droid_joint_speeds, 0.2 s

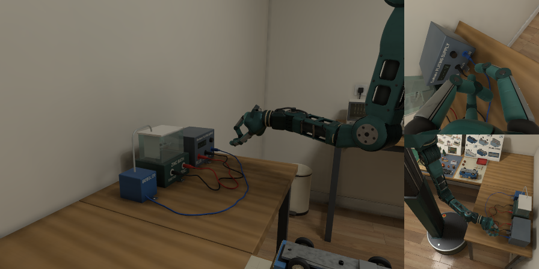R joints 44 1 95 -101 28 -82, 510 -278 93, 72 -26 -64, -63 13 -76, 25, tips 0 29 106, 14 8 152, -14 8 153. Torso joints 703. Base. Camera 373 749 354, 24 -94 -23, -97 -25 -1

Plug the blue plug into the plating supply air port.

[0.13, -0.44, 0.71, 0.11, -0.03, -0.12, 0.84, 0.000, 0.000, 0.000, 0.000, 0.000, 0.000, 0.000, 0.000, 0.000, 0.000, 0.000, 0.000, 0.00]
